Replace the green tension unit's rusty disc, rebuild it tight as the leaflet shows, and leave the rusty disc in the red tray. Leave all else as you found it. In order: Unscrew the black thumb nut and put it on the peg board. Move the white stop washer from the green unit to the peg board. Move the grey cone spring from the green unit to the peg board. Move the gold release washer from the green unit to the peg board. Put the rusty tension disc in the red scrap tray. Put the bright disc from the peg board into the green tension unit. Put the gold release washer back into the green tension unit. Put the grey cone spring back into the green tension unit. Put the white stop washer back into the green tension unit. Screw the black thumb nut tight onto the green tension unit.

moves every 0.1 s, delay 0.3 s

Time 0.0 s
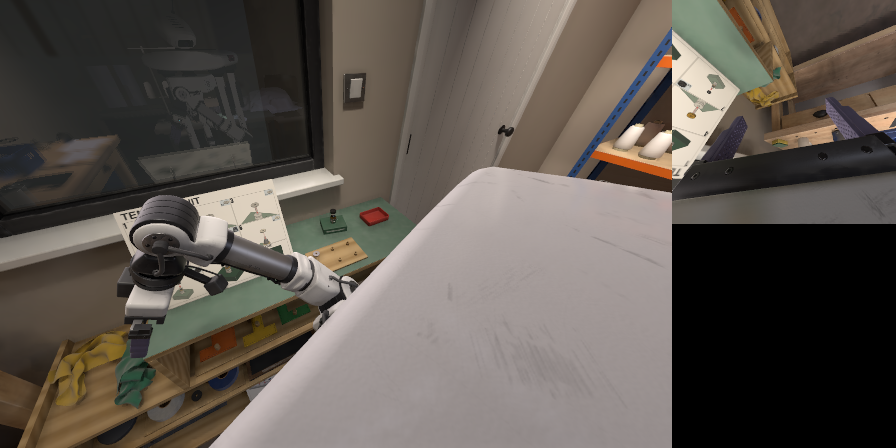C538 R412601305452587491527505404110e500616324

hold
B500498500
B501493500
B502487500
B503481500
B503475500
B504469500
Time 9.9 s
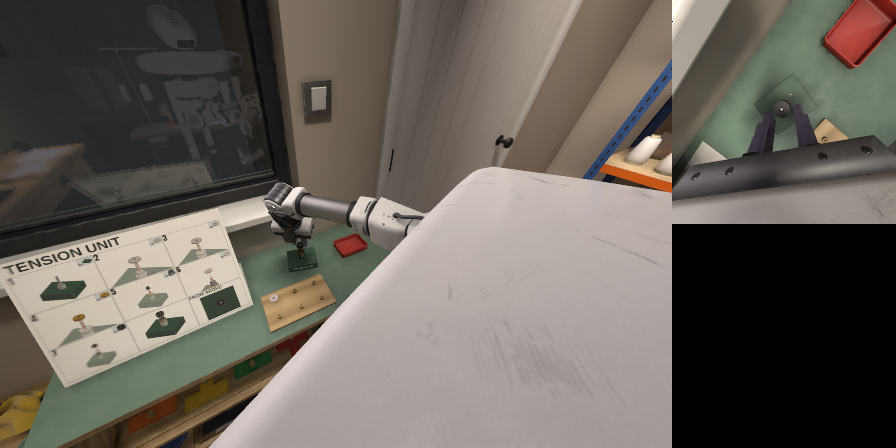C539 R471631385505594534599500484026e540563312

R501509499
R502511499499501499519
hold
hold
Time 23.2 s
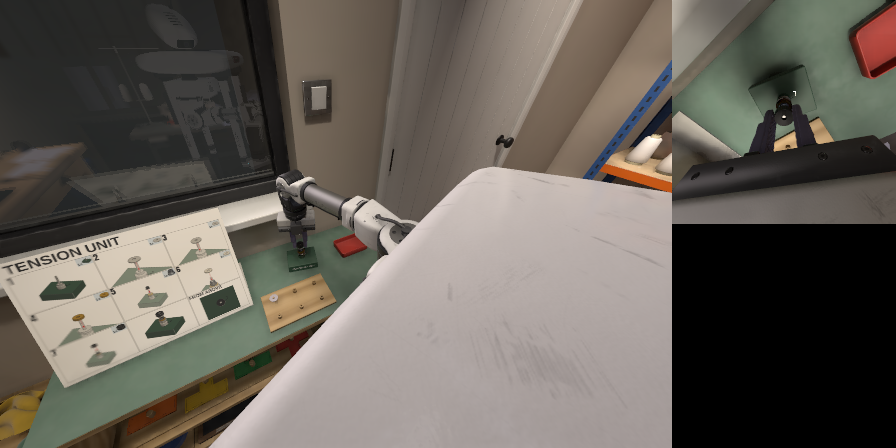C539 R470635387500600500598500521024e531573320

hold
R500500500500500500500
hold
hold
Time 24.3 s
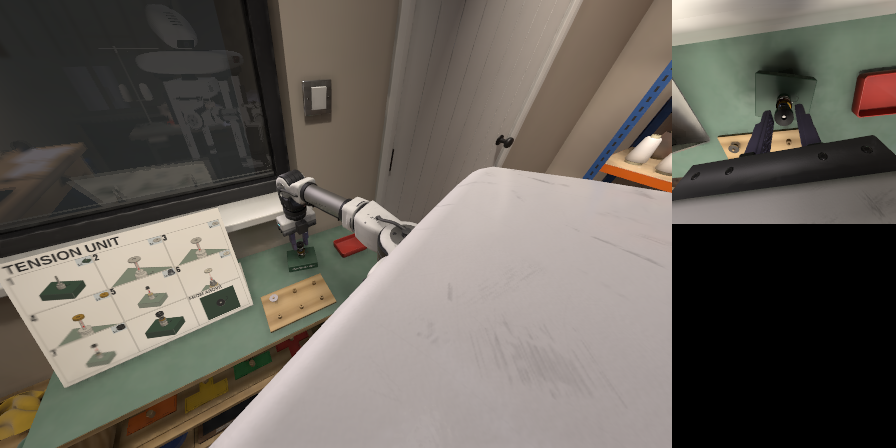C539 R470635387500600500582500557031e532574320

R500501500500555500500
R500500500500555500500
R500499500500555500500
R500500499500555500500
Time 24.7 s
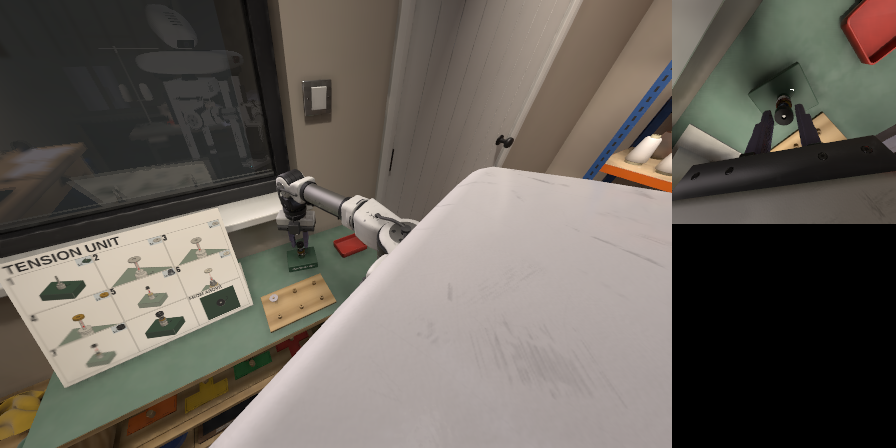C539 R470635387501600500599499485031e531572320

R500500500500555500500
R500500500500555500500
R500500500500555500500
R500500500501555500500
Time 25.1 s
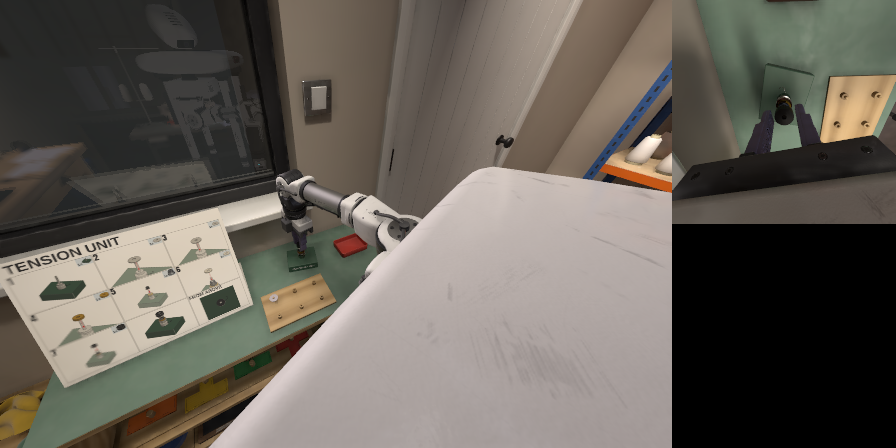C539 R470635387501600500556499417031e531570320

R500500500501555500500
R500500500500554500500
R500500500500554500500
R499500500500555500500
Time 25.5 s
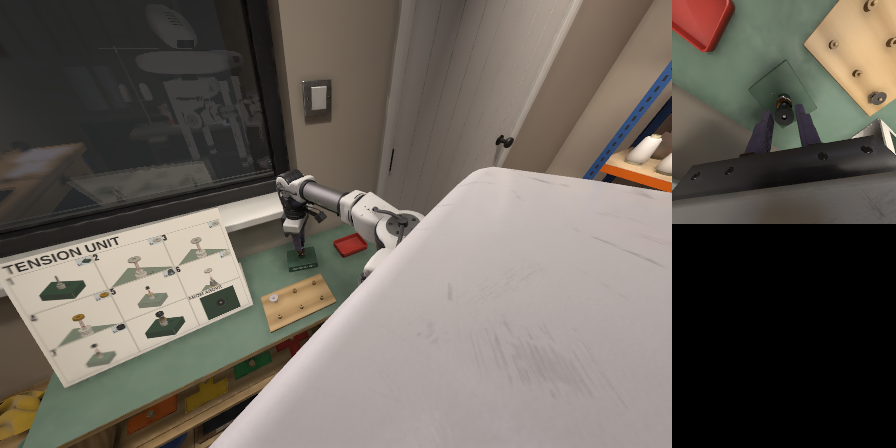C539 R470635387500600500477500403031e530567319

R499500499500555500500
R500500500500555500500
R500500500500555500500
R500500500500555500500
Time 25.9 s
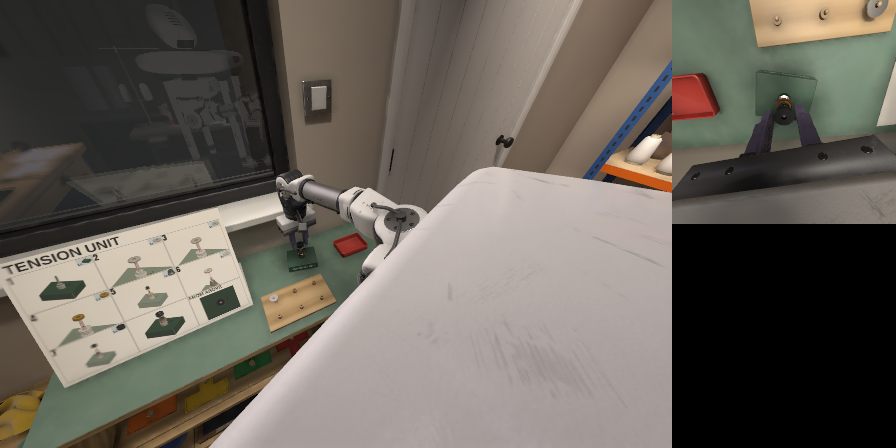C539 R470635387500600500413500451031e529564319

R500499500500555500500
R500500500500555500500
R500500500500555500500
R500500500500555500500e497493499
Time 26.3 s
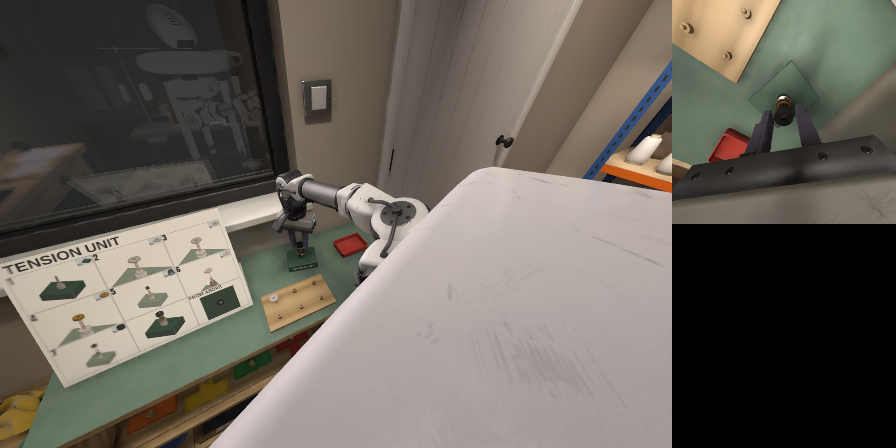C539 R470635387500600500405500531031e528560319

R500500500500554500500
R500500500500554500500
R500500500500555500500
R500500500500551500500
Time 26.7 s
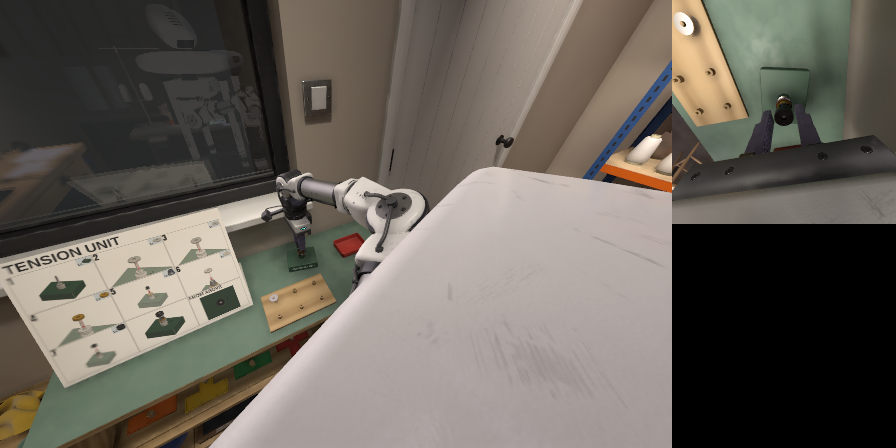C539 R470635386500600500459500591031e527557318

R500500500500532500500
hold
R500500500499502500500
R500499500500500500488
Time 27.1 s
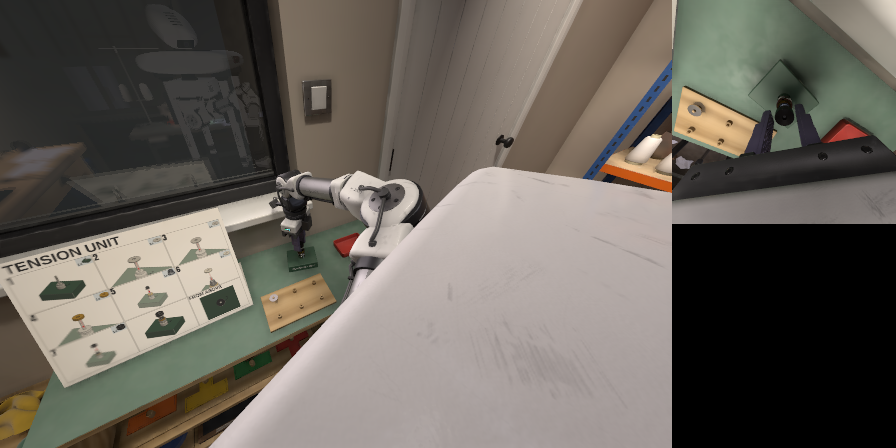C539 R470635387500600500537500593031e524552318

R500500500
hold
hold
R500500500499496500500
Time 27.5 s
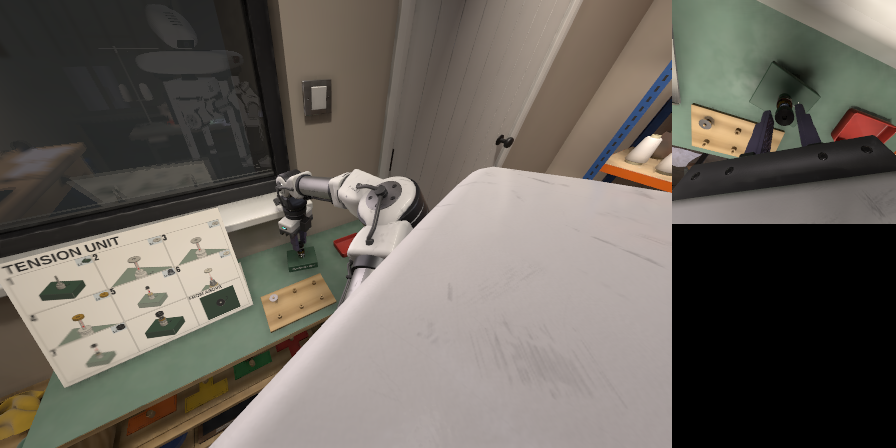C539 R470635387500600500546500589031e524551318

R500500500499477500494
R500500500500457500500
R500500500500447500500
R500500500500445500500
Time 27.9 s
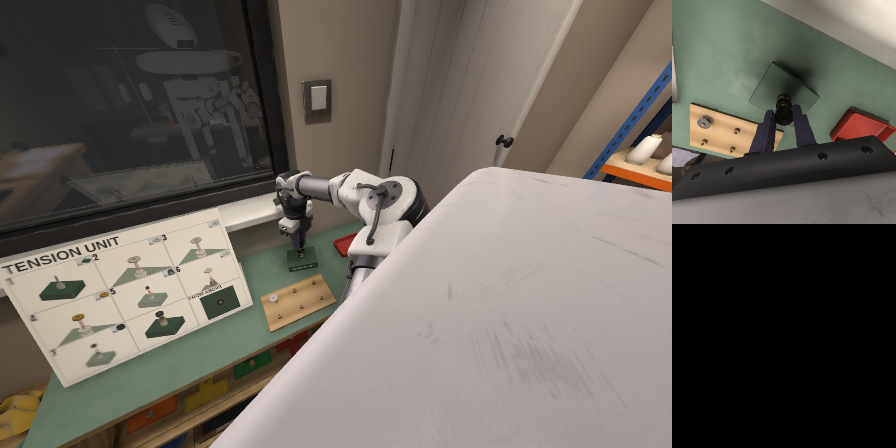C539 R470635387500600500544500590024e524552318

R500500500500445500500
R500500500500445500500
R500500500500445500500
R500500500500445500500
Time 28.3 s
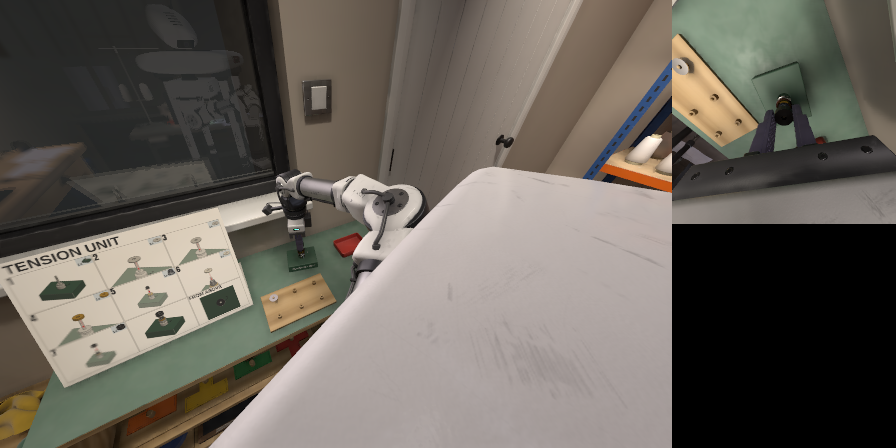C539 R470635387500600500473500596024e526555318

R500500500500445500500
R500500500500445500500
R500500500500445500500
R500500500500445500500
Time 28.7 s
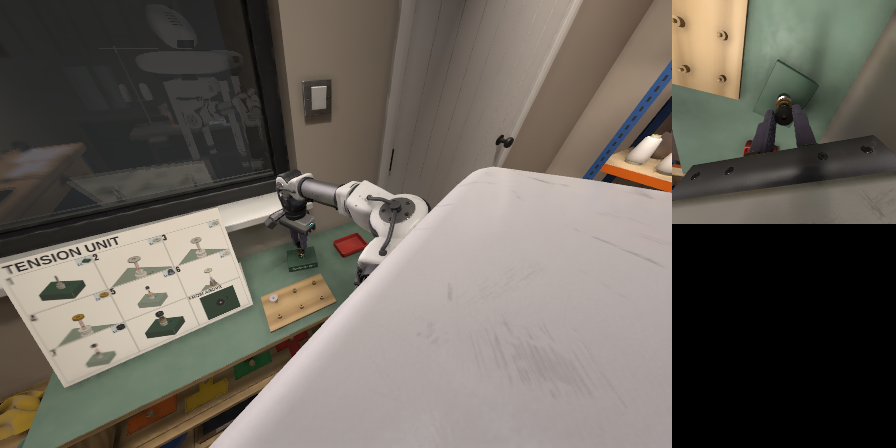C539 R470635387500600500411500545024e528560319

R500500500500445500500
R500500500500445500500
R500500500500446500500
R500500500500446500500
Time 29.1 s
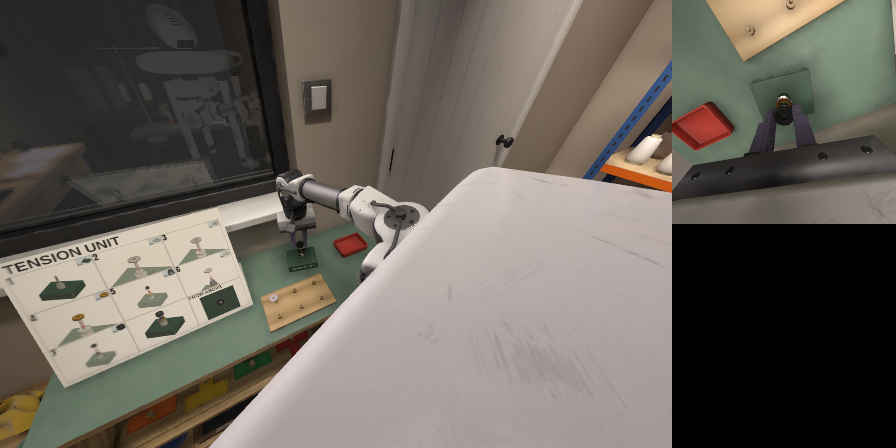C539 R470635386500600500406500465024e530563319

R500500500500445500500
R500500500500445500500
R500500500500445500500
R500500500500445500500
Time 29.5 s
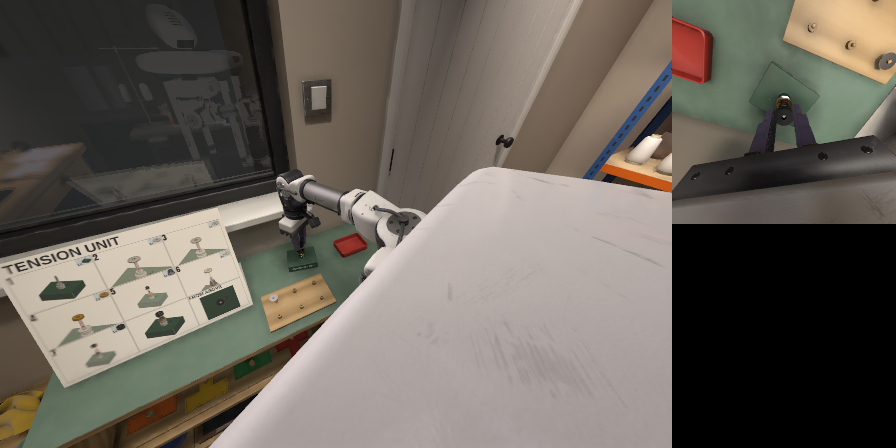C539 R470635387500600500462500408024e530567319

R500500500500445500500
R500500500500445500500
R500500500500445500500
R500500500500445500500
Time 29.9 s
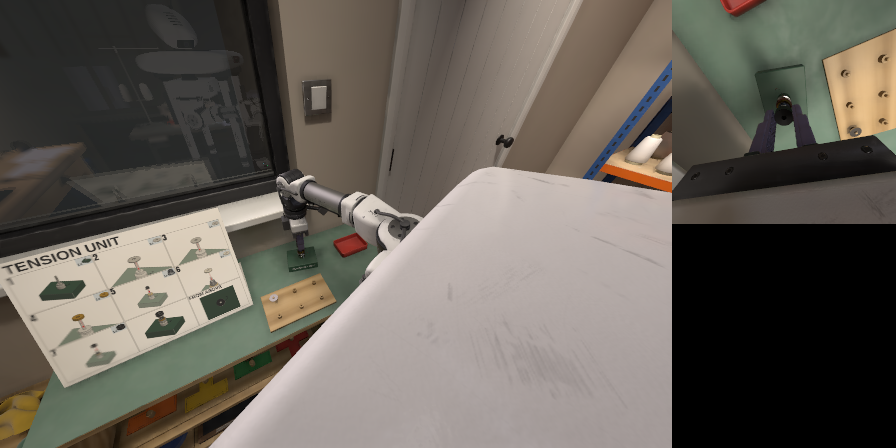C539 R470635387500600500542500409024e531569319

R500500500500445500500
R500500500500445500500
R500500500500445500500
R500500500500449500515
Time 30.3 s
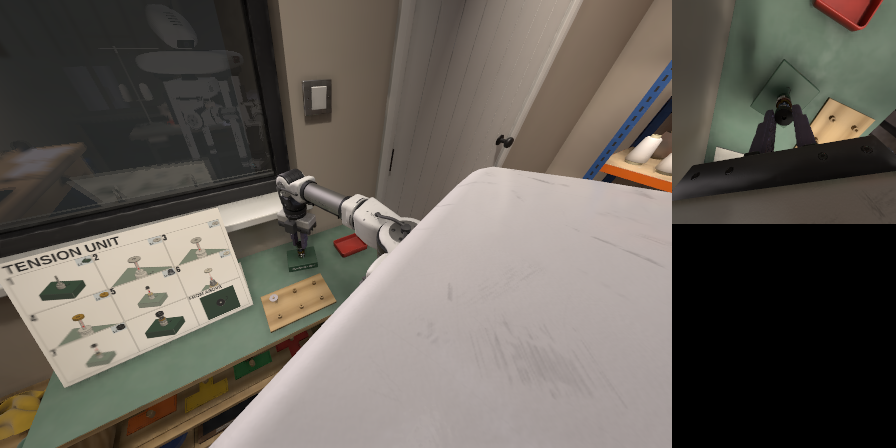C539 R470635387500600500595500470024e531572320

R500500500500468500507
R500500500500488500500
hold
hold
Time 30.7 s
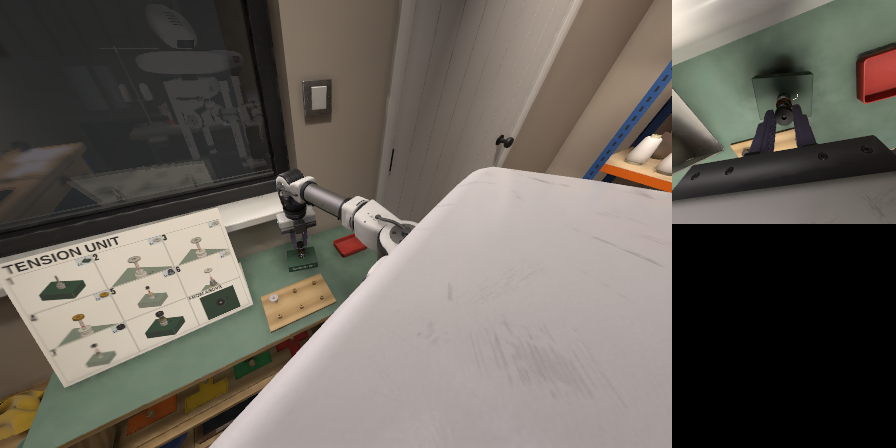C539 R470635387500600500588500548024e531573320

hold
hold
hold
R500500500500523500500
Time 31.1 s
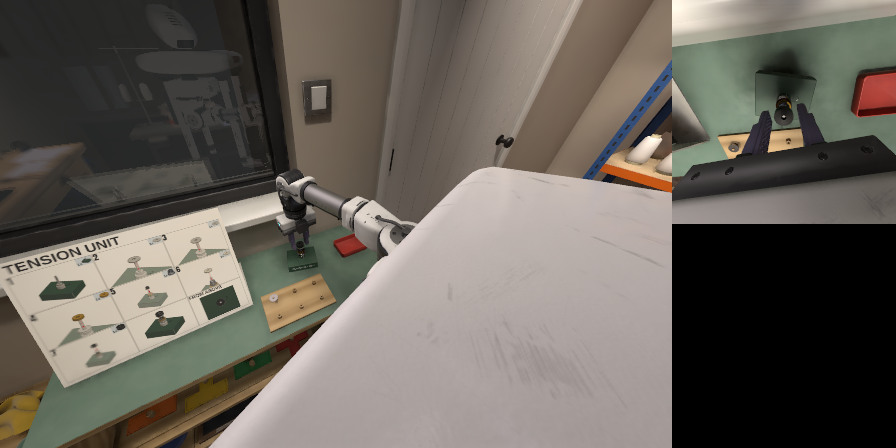C539 R470635387500600500582500557031e531574320

R500500500500546500500
R500499500500555500500
R500500499500555500500
R500500500500555500500
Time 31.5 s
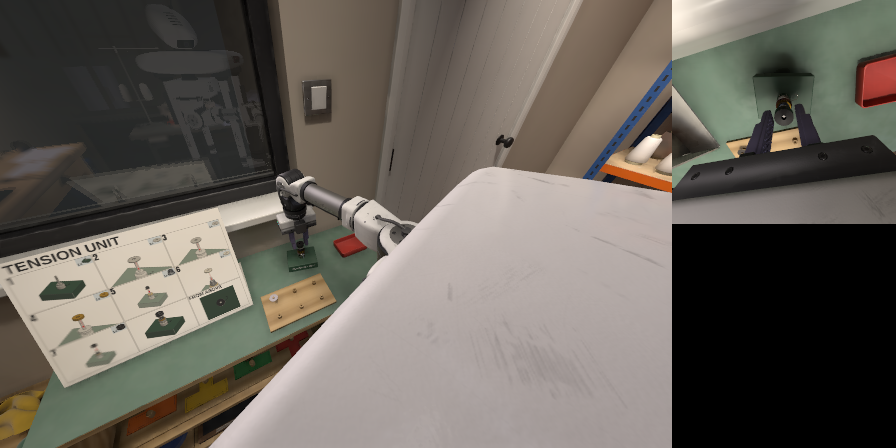C539 R470635387500600500593500536031e531573320

R500500500500555500500
R500500500500555500500
R500500500500555500500
R500500500500555500500
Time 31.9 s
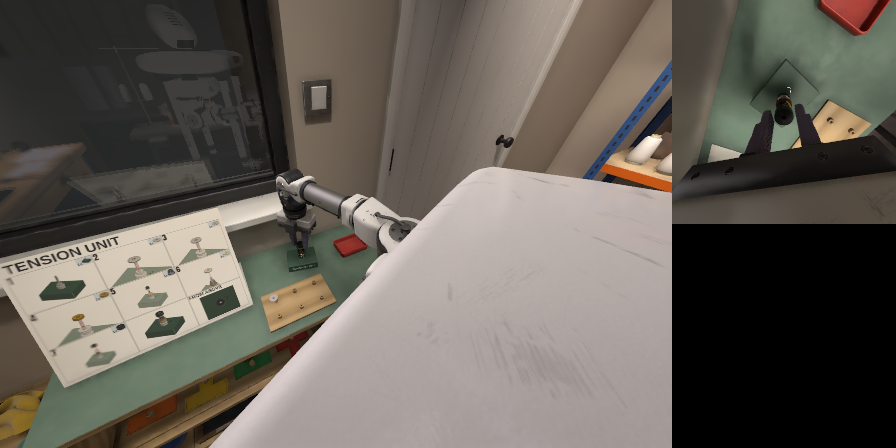C539 R470635387500600500590500456031e531571320

R500500500500555500500
R500500500500554500500
R500500500500554500500
R500500500500555500500
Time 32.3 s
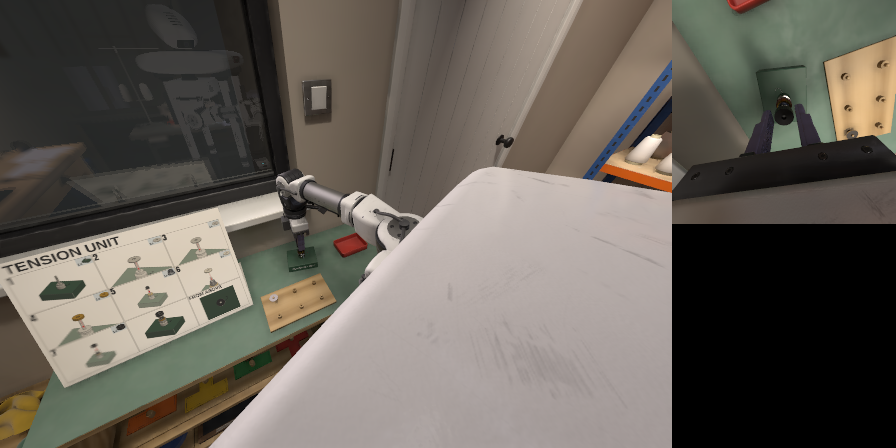C539 R470635387500600499528499404031e531569320

R500500500500555500500
R500500500500555499500
R499500499500555499500
R499500499501555500500
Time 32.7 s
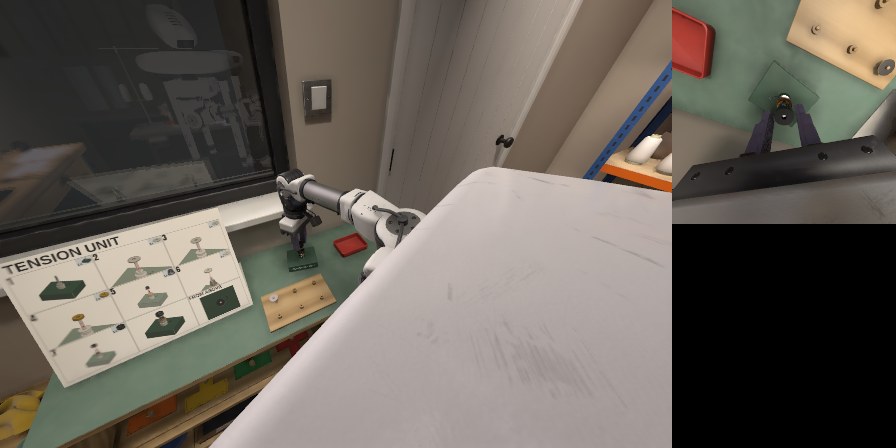C539 R470635387500600499449499414031e530566319

R500500500501555500500
R500500500500555500500e499497500
R500500500500555500500
R500500501500555500500
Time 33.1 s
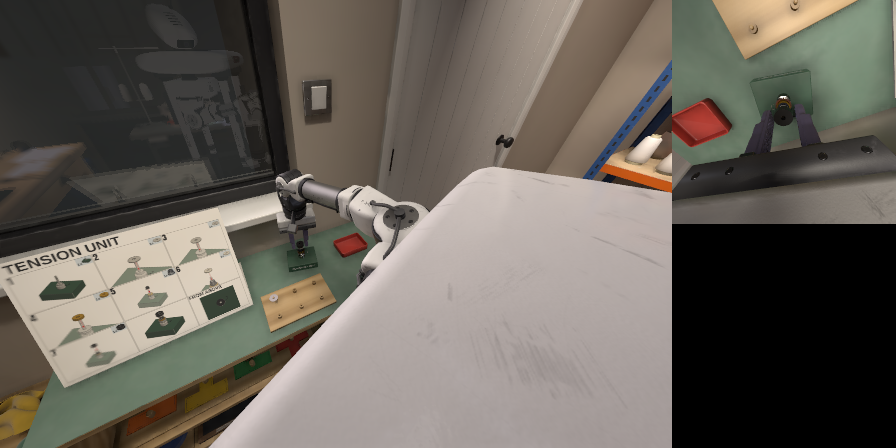C539 R470635386500600500402500480031e529563319

R500499500500555500500
R500500500500555500500
R500500500500554500500
R500500500500554500500
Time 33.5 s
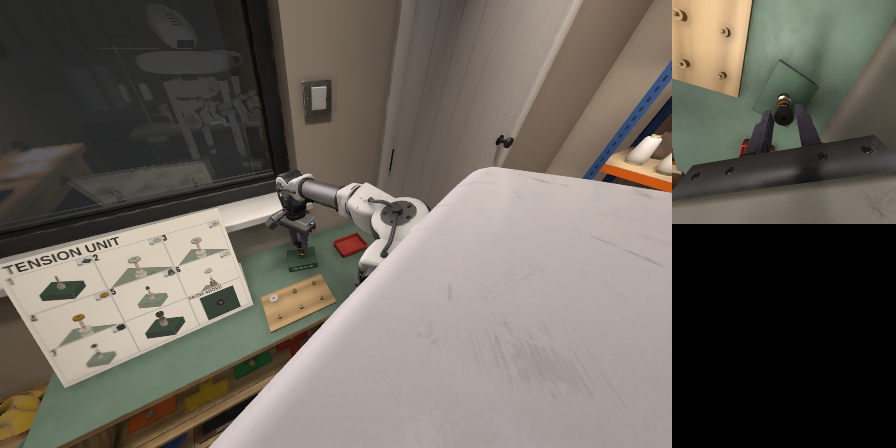C539 R470635387500600500419500559031e528561319

R500500500500555500500
R500500500500555500500
R500499500500551500500
R500499500500532500500
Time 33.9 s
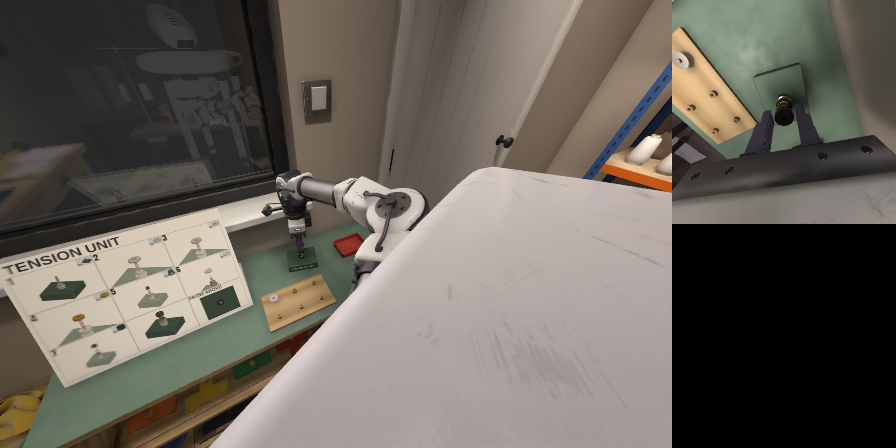C539 R470635386500600500488500599031e527556318

hold
R500500500500502500500
R500500500500500500488
hold
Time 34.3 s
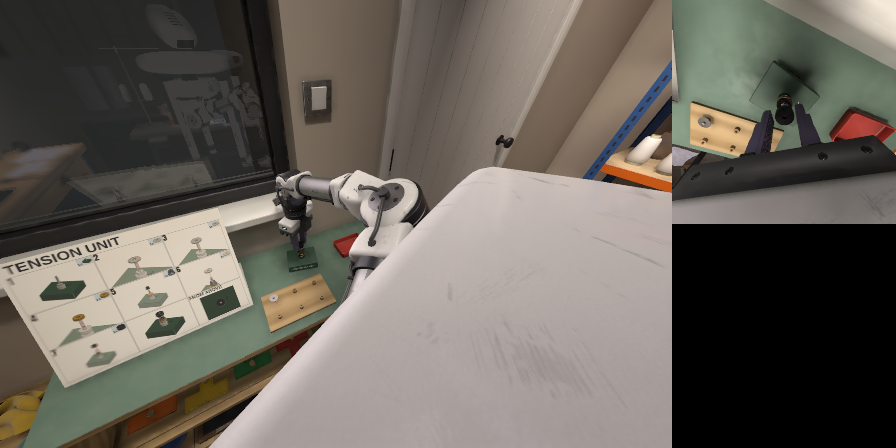C539 R470635387500600500546500589031e524552318

hold
hold
hold
hold
R500500500500496500500
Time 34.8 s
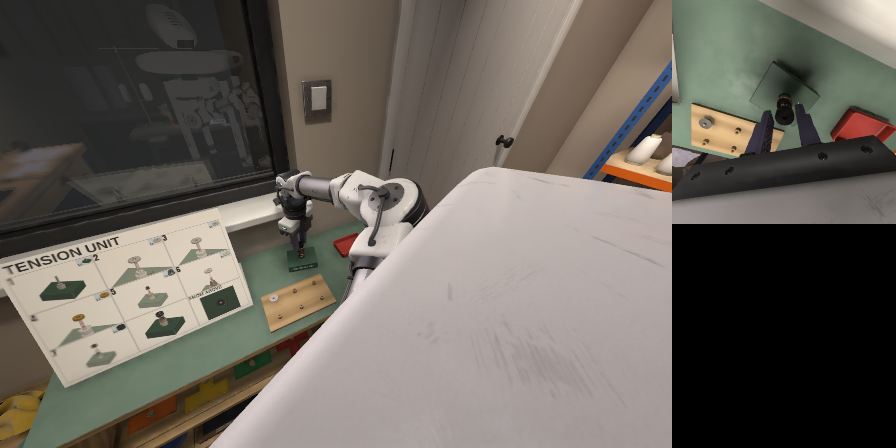C539 R470635386500600500546500589028e524552318

R500500500500477500495
R500500499499457500500
R500500499499447500500
R500500500500445500500
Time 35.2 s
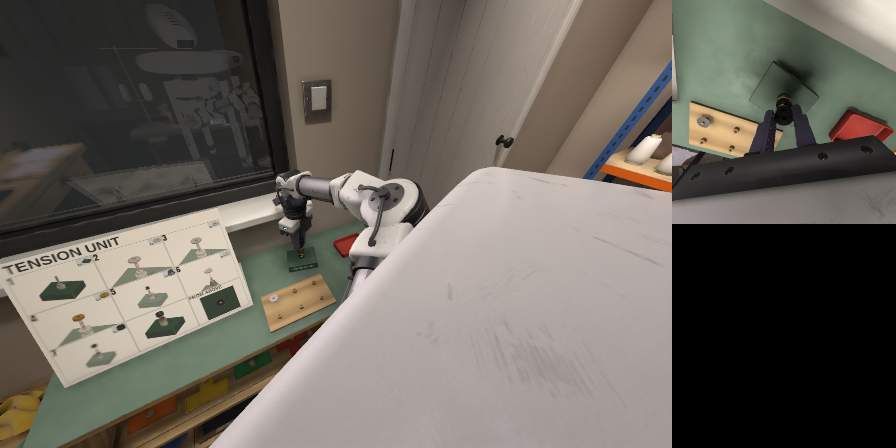C539 R470635387500600500540500592024e524552318

R500500500500445500500
R500500500500445500500
R500500500500445500500
R500500500500445500500
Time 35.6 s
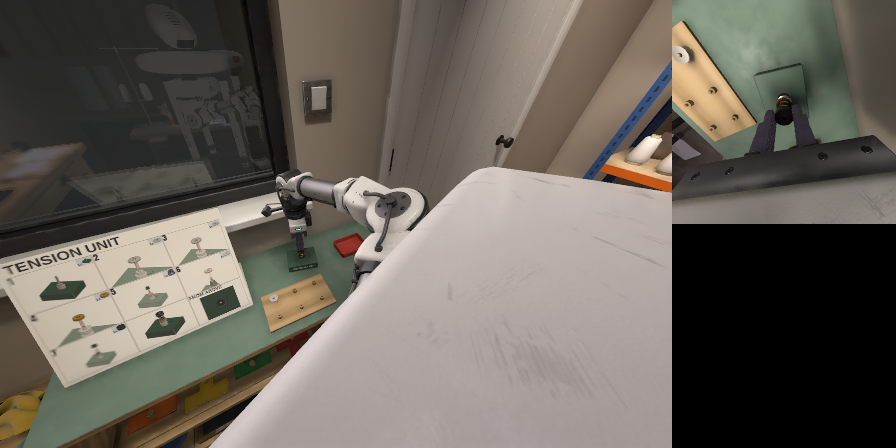C539 R470635387500600500463500593024e527556318

R500500500500445500500
R500500500500445500500
R500500500500445500500
R500500500500445500500
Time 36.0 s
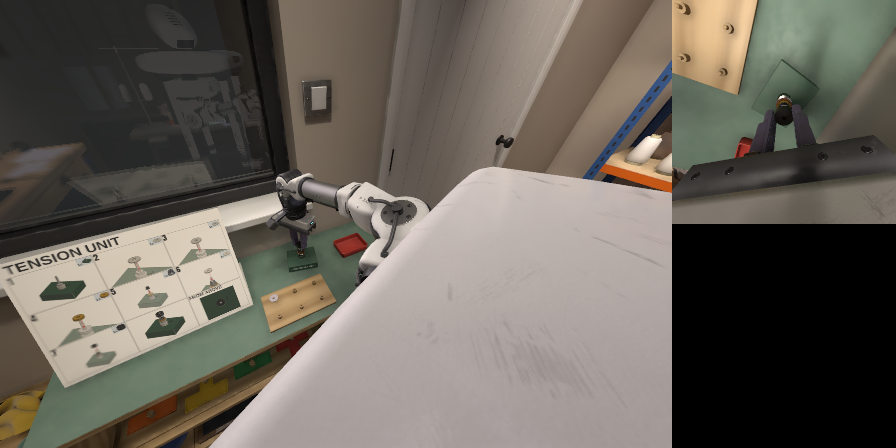C539 R470635386500600500407500536024e528560319

R500500500500445500500
R500500500500445500500
R500500500500446500500
R500500500500445500500
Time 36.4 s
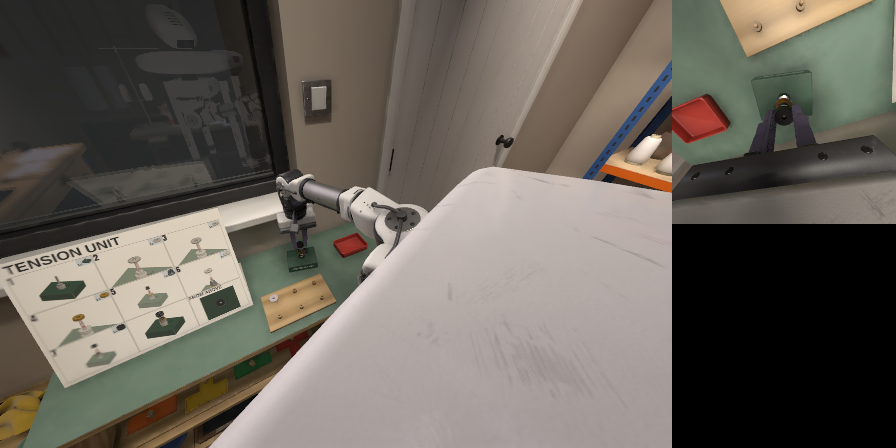C539 R470635386500600500410500455024e530564319

R500500500500445500500
R500500500500445500500
R500500500500445500500
R499500500500445500500
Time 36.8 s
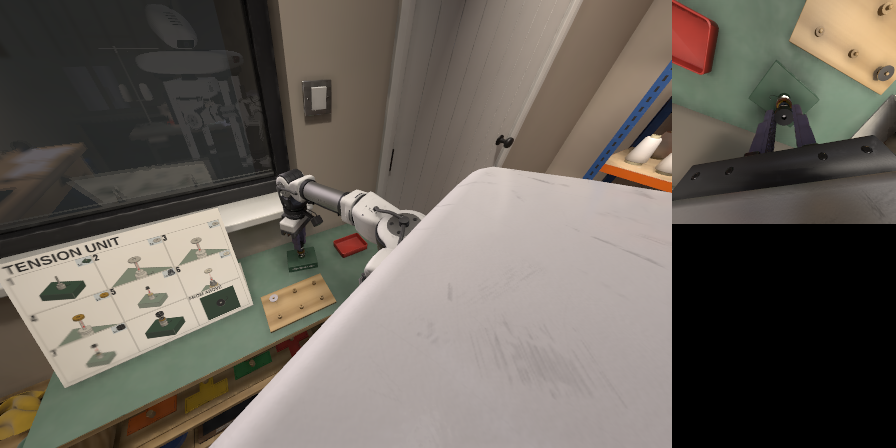C539 R470635387500600500472500404024e531567319

R499500500500445500500
R500500500500445500500
R500500500500445500500
R500500500500445500500
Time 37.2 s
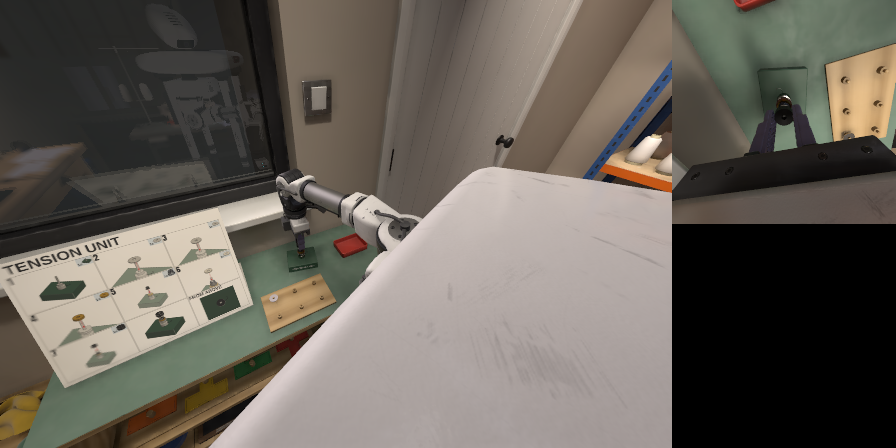C539 R470635387501600500552500414024e531570319

R500500499500445501500
R500500499500445500500
R500500499499445500500
R500500499499449500514
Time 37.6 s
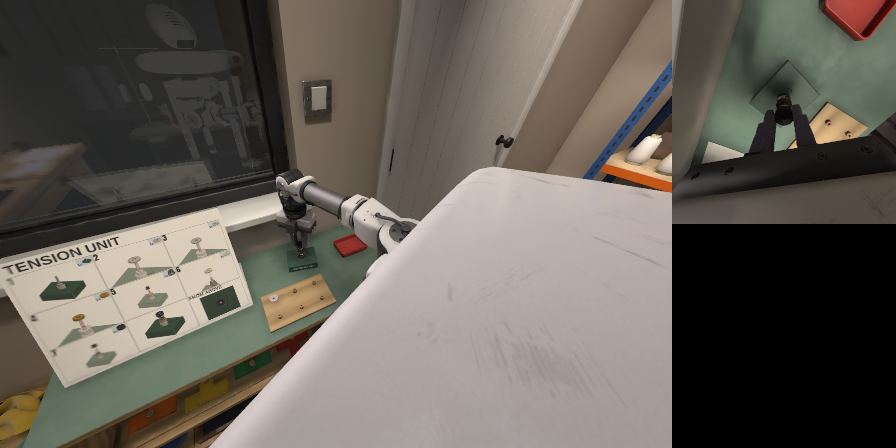C539 R470635387501600500598499480024e531572320

R500500500500468500507
hold
hold
hold
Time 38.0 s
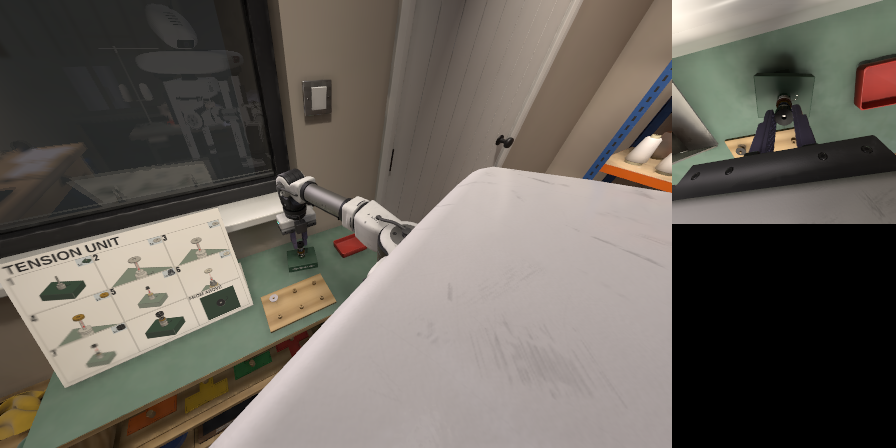C539 R470635387500600500585500553024e532574320

hold
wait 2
R500500500500522500500
R500500499500545500500
R500499499500554500500
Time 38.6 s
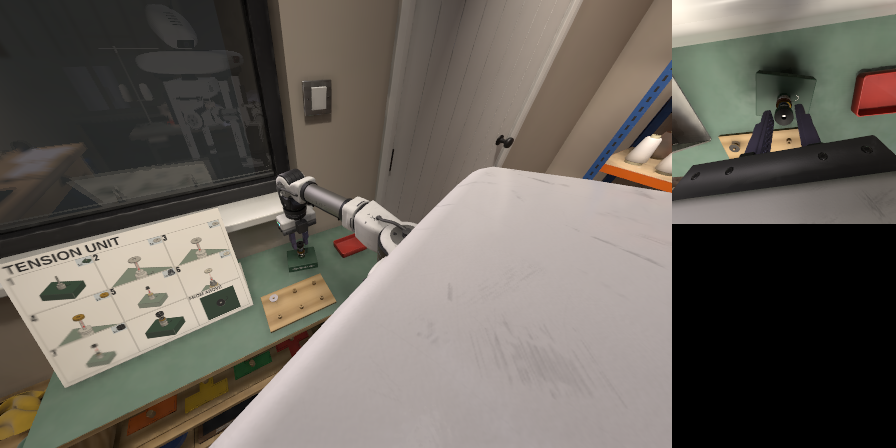C539 R470635387500600500583500556031e532574320

R500500500500555500500
R500500500500555500500
R500500500500555500500
R500500500500554500500
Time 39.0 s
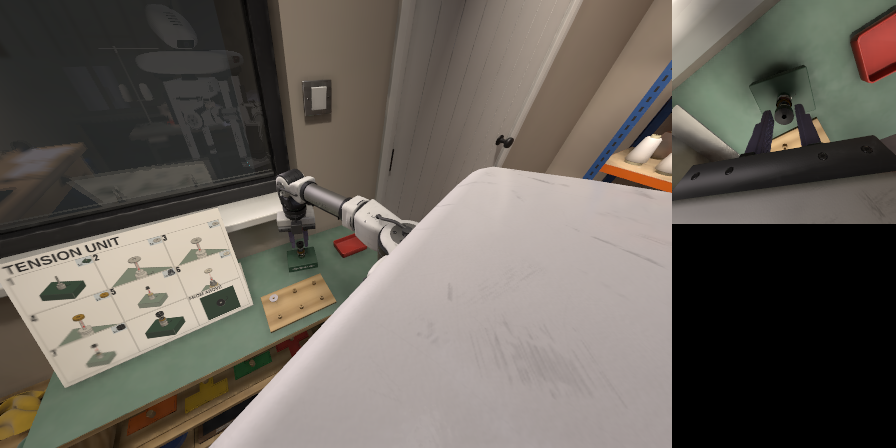C539 R470635386500600500600500507031e532572320

R500500500500554500500
R500500500500555500500
R500500500500555500500
R500500500500554500500
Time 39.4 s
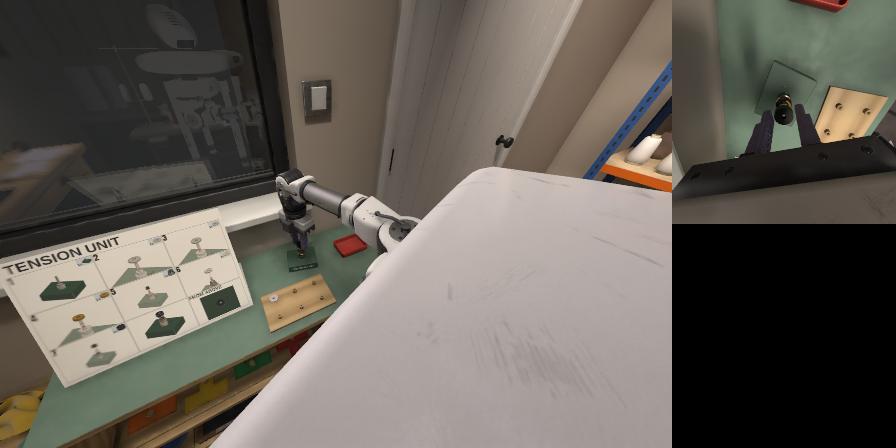C539 R470635387501600500573500431031e531570320

R500500500500554500500
R500500500500555500500
R500500500501555500500
R500500500501554500500
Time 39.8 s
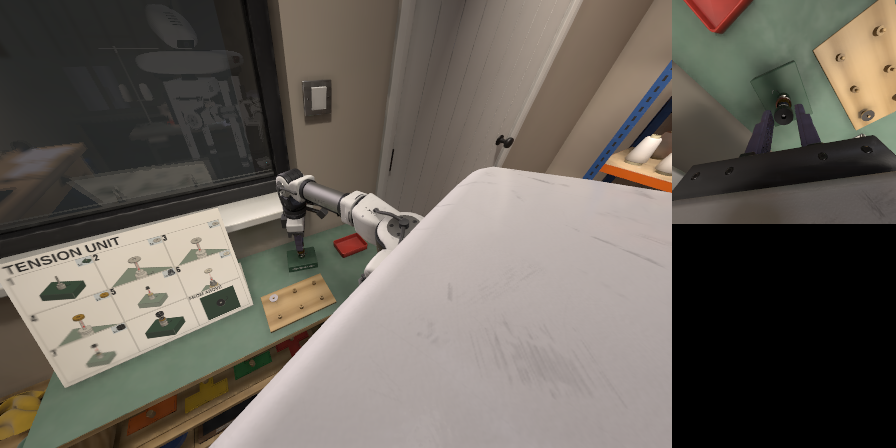C539 R470635387500600499499499400031e530568319

R500500500500554500500
R499500500500555500500
R499500500500555500500
R500500500500554500500
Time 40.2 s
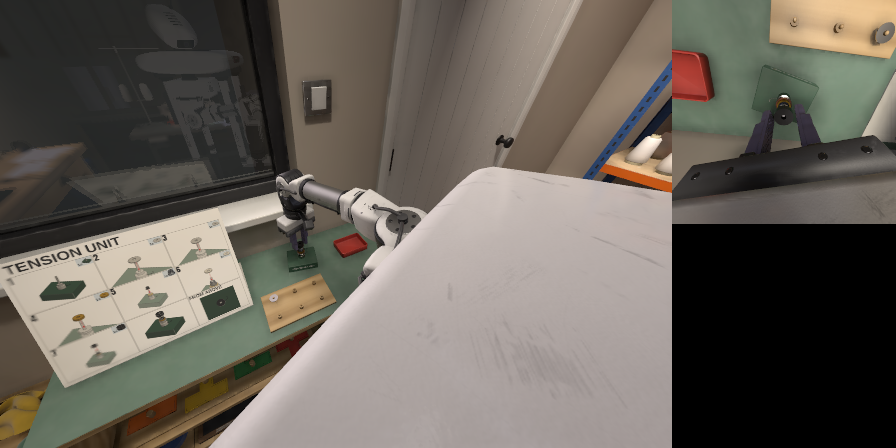C539 R470635386500600500426500433031e530565319

R500500500500554500500
R500500500500555500500e498496500
R500499500500555500500
R500500500500554500500
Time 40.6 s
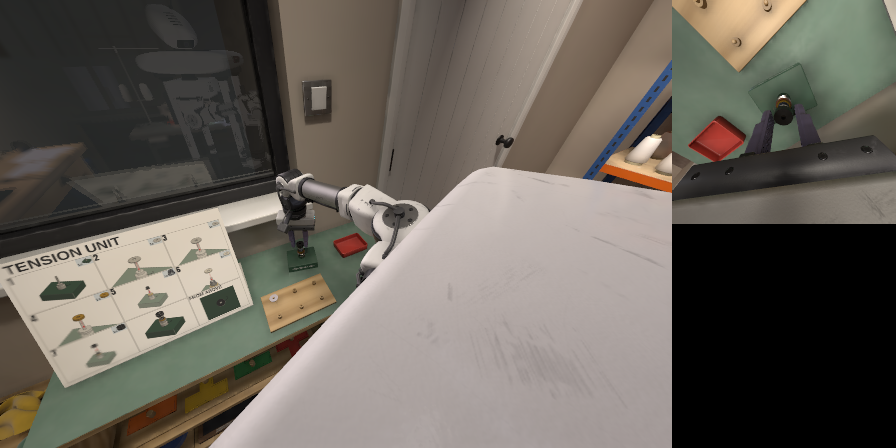C539 R470635386500600500400500508031e529562319

R500500500500554500500
R500500500500555500500
R501500500500555500500
R500500500500555500500
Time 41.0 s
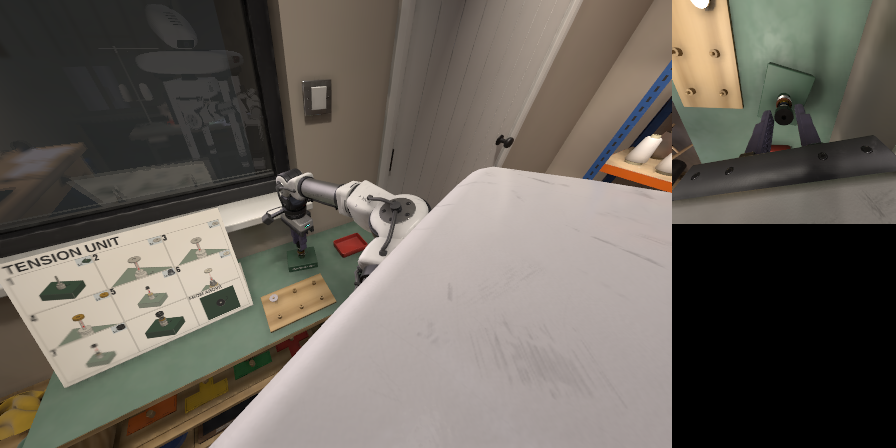C539 R470635387500600500438500579031e528559319

R500500500500551500500
R500500500500531500500
R500499500500511500500
R500500500
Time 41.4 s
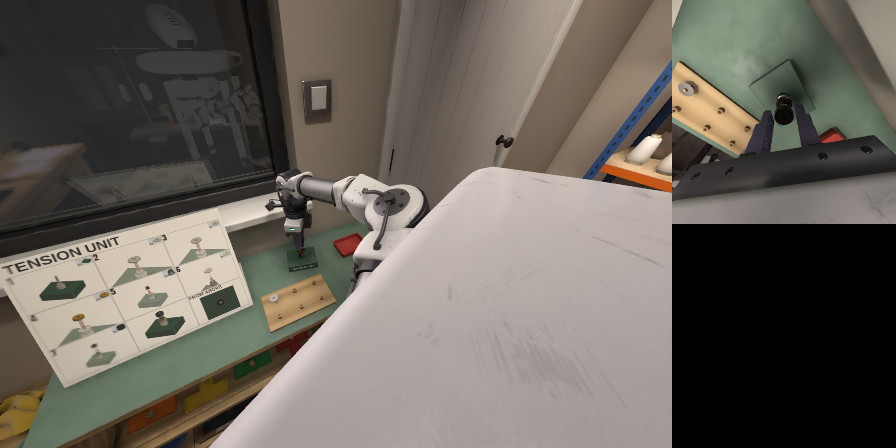C539 R470635386500600500516500599031e526554318

R500500500500500500488
hold
hold
hold
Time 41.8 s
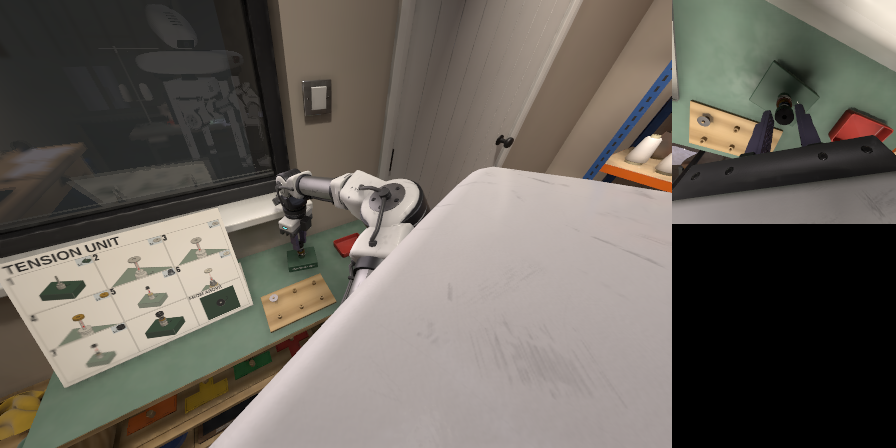C539 R470635386500600500543500590031e525552318

hold
hold
R500500500500496500500
R500500500500477500494
R500500500500457500500
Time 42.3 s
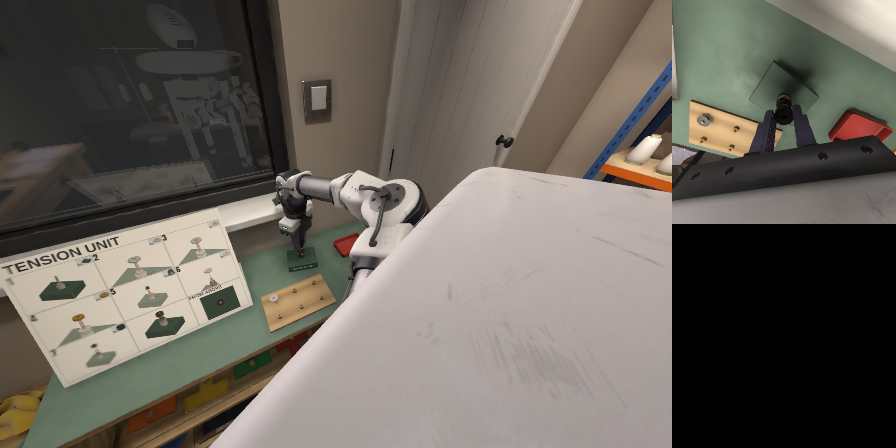C539 R470635387500600500543500590024e525552318

R500500499500447500500
R500500499500445500500
R500500499499445500500
R500500500499446500500
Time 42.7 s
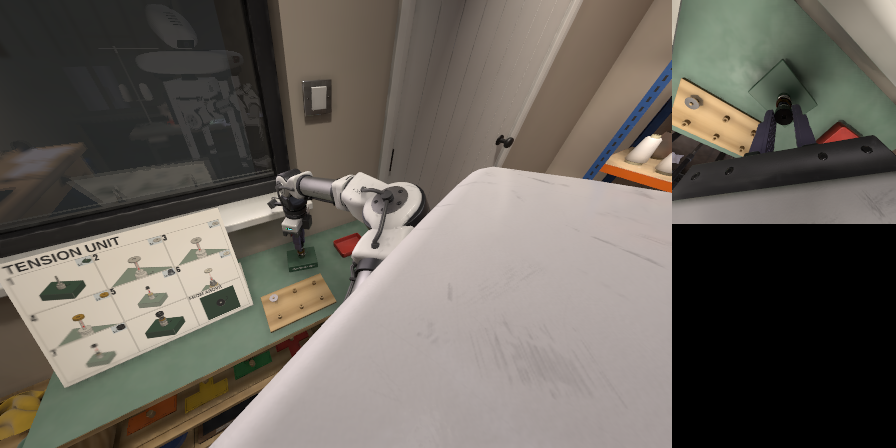C539 R470635387500600500511500599024e526554318

R500500500500446500500
R500500500500445500500
R500500499500445500500
R500500500500446500500
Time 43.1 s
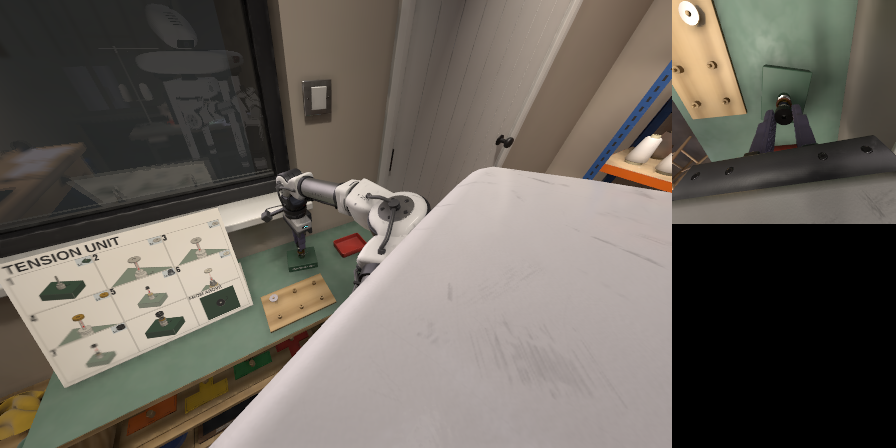C539 R470635387500600500435500576024e528559318

R500500500500446500500
R500500500500445500500
R500500500500445500500
R500500500500445500500
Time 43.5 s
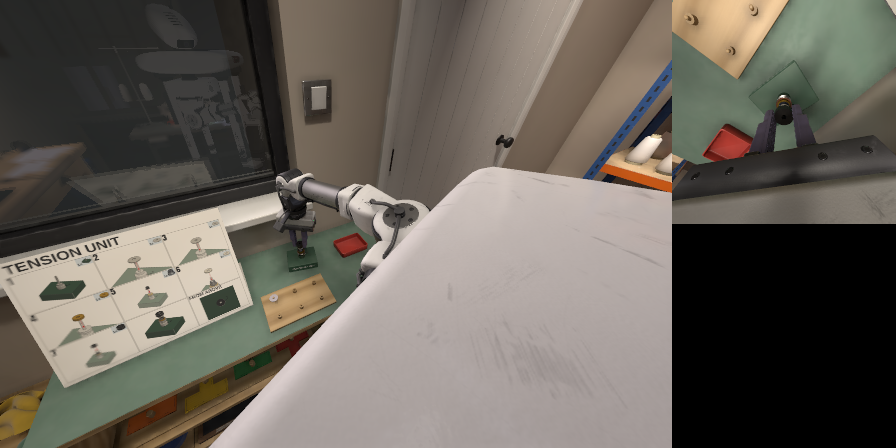C539 R470634386500600500400500504024e529562319

R500500500500445500500
R500500500500446500500
R500500500500446500500
R500500500500445500500
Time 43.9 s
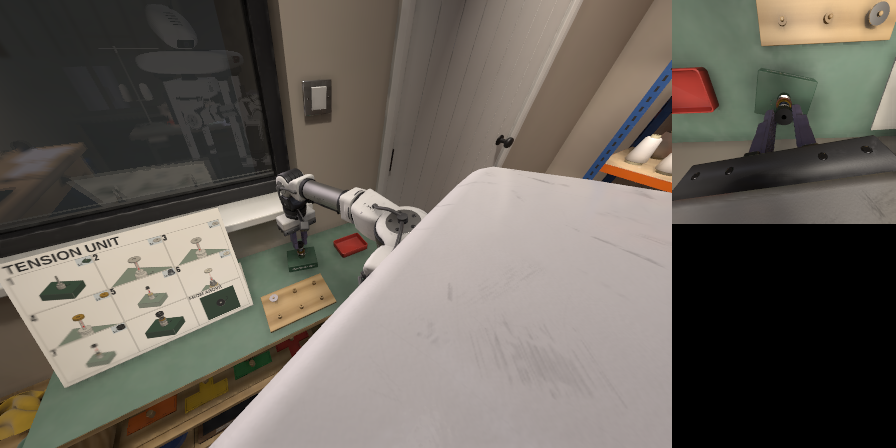C539 R470634387500600500429500429024e530566319

R500500500500445500500
R500500500500446500500
R500500500500446500500
R500500500500445500500
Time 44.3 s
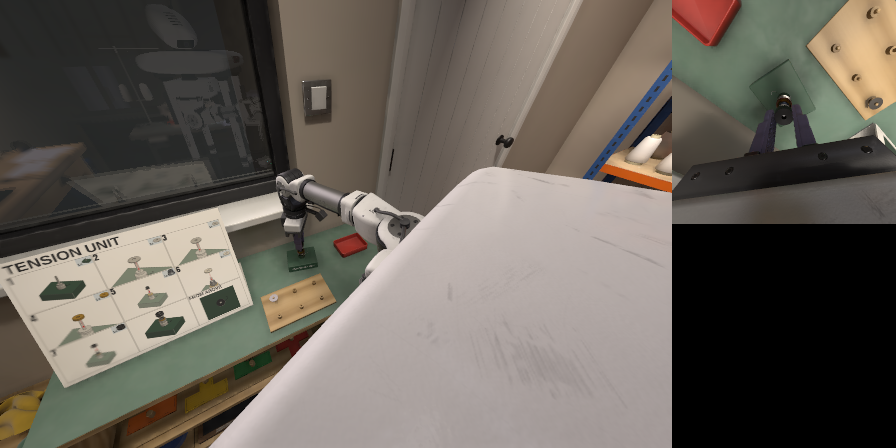C539 R470634387500600500504500400024e531568319

R500500500500445500500
R500500500500445500500
R500500500500445500500
R500500500500446500500
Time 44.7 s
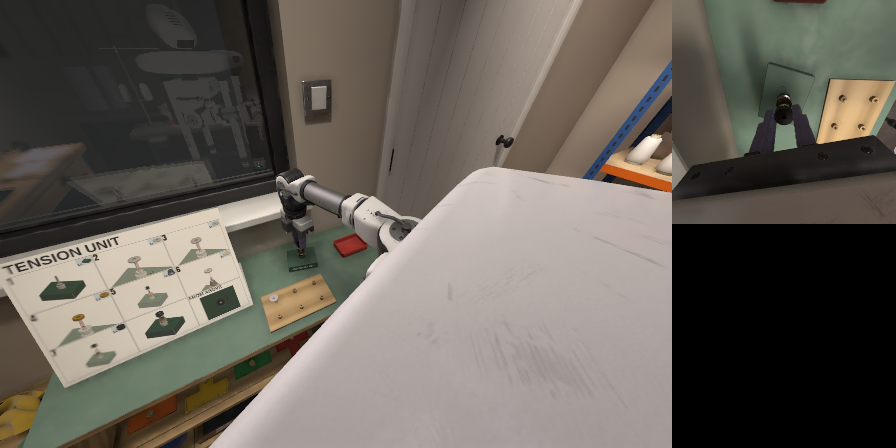C539 R470634387500600500576500435024e531571319

R500500500500446500500
R500500500500449500500
R500498500500468500500
R500497500500489499500
